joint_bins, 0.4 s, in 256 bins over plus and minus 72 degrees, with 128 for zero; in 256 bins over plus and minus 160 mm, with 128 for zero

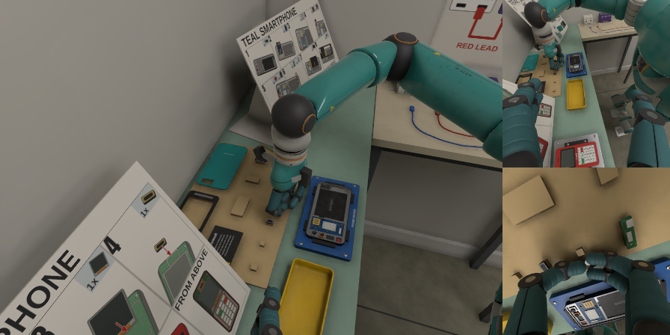R joints 112 73 -74 110 -84 88 -7, 498 -203 6, 0 -1 -100, -36 -93 1, 0, tips 0 -9 128, 12 8 130, -12 7 130. L joints 70 65 4 120 -53 84 -123, 387 122 217, -12 -85 -51, -97 20 -11, 126, tips 0 75 145, 12 -74 147, -12 -74 147. Torso joints 335. Camera 430 236 536, 23 -69 -68, -95 -30 -2

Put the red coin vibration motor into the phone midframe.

128 128 128 128 128 128 128 26 128 124 128 128 131 128 128 131 128 128 128 128 128 128 128 128 255 128 128 128 128 128 128 128 128 128 128
